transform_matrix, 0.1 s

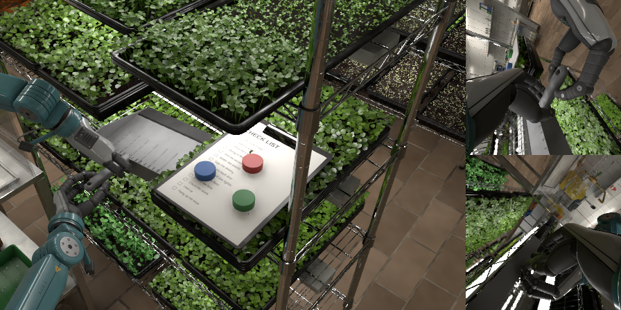R 338 365 43, 61 79 -8, -79 60 -10, 24, tips 16 27 124, 21 65 126, 4 66 125. L 370 407 45, 24 31 -92, -79 61 0, 28, tips 15 -25 124, 21 -67 125, 4 -68 125. Camera 571 -371 812, 6 72 -69, 100 -8 0
right matrix: 0.036 -0.790 0.612 0.338 -0.123 0.604 0.787 0.365 -0.992 -0.104 -0.076 0.043; gripper: 0.024; thumb: 0.016 0.027 0.124; index: 0.021 0.065 0.126; middle: 0.004 0.066 0.125
left matrix: -0.558 -0.794 0.241 0.370 -0.731 0.608 0.309 0.407 -0.392 -0.004 -0.920 0.045; gripper: 0.028; thumb: 0.015 -0.025 0.124; index: 0.021 -0.067 0.125; middle: 0.004 -0.068 0.125

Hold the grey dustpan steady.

right matrix: 0.036 -0.790 0.612 0.338 -0.124 0.604 0.787 0.365 -0.992 -0.104 -0.076 0.043; gripper: 0.018; thumb: 0.016 0.031 0.124; middle: 0.004 0.061 0.126
left gripper: 0.047; thumb: 0.015 -0.016 0.124; index: 0.021 -0.078 0.125; middle: 0.004 -0.078 0.125
